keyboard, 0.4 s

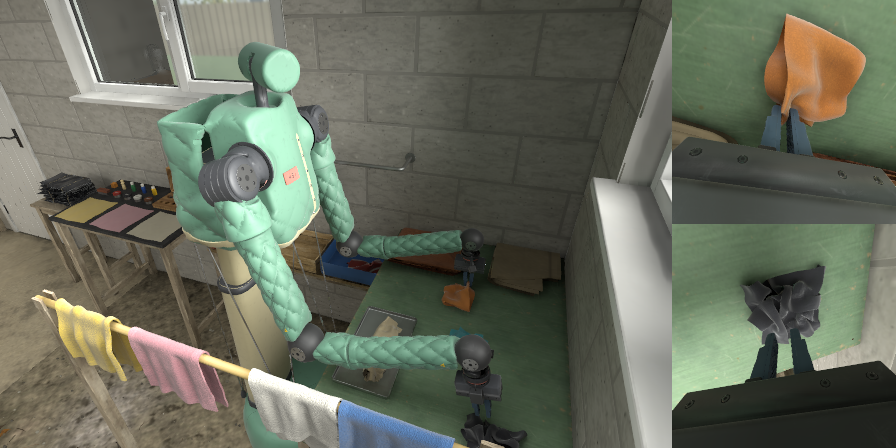R 338 1036 672, 21 97 -13, 90 -24 -37, 18. L 471 1109 1279, 4 100 -2, -92 5 39, 9. Base. Camera 1974, -3 53 85, 100 6 0

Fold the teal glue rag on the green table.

L> r39 s4 k1 l3 x7
